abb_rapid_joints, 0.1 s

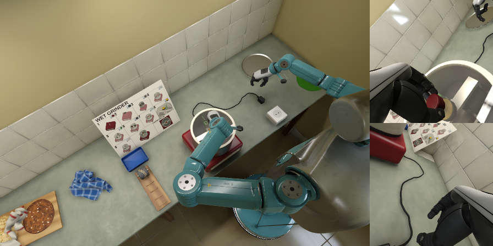R joints 38 29 -32 70 60 -59 -35, 550 -233 137, 0 0 -100, 71 70 0, 20, tips 15 23 124, 15 71 126, 6 43 75. L joints 83 55 -99 122 43 -57 62, 449 178 264, 2 1 -100, -94 34 -1, 25, tips 15 -26 124, 21 -66 125, 3 -67 125. Torso joints 453. Base. Camera 89 522 1289, 40 -21 -89, -57 -82 -7
T_ROB_R: MoveAbsJ [38.1,29.2,-32.3,69.7,60.3,-59.3,-34.6], vmax, fine, tool0;
T_ROB_R: g_MoveTo 19.6;
T_ROB_R: Set_thumb [14.8,22.8,124.4];
T_ROB_R: Set_index [15.5,71.3,125.6];
T_ROB_R: Set_middle [6.1,43.4,74.6];
T_ROB_L: MoveAbsJ [83.2,54.6,-99.2,121.8,42.7,-57.4,61.6], vmax, fine, tool0;
T_ROB_L: g_MoveTo 25.4;
T_ROB_L: Set_thumb [14.6,-26.1,124.2];
T_ROB_L: Set_index [21.0,-66.4,125.3];
T_ROB_L: Set_middle [3.2,-66.5,125.1];
Set_torso [453.2];
Set_base [0.0,0.0,0.0];

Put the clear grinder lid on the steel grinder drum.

T_ROB_R: Set_thumb [14.9,22.6,124.4];
T_ROB_R: Set_index [15.4,71.7,125.5];
T_ROB_R: Set_middle [6.1,43.2,74.1];
T_ROB_L: MoveAbsJ [83.1,54.8,-99.3,122.0,42.5,-57.4,61.7], vmax, fine, tool0;
T_ROB_L: g_MoveTo 30.4;
T_ROB_L: Set_thumb [14.6,-24.1,124.2];
T_ROB_L: Set_index [21.0,-68.4,125.3];
T_ROB_L: Set_middle [3.2,-70.1,125.2];
Set_base [0.0,0.2,0.0];
